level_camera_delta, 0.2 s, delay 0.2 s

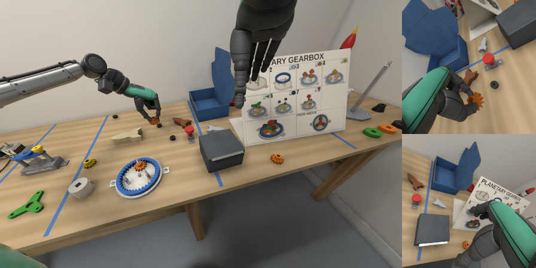R 71 109 258, 0 100 0, 25 0 97, 96, tips 15 -12 123, 21 106 124, 4 106 125, -13 107 122, -28 104 102. L -203 278 434, -1 100 1, -88 0 -47, 6, tips 15 -32 124, 16 -60 126, 7 -45 63, -10 -42 57, -22 -41 51. Base. Camera 385, -4 66 75, 100 7 0

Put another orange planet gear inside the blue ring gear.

R500500500500500500500 L475495389497565499494t501487496i502512496m500500500r500499499l500500500 B500500500
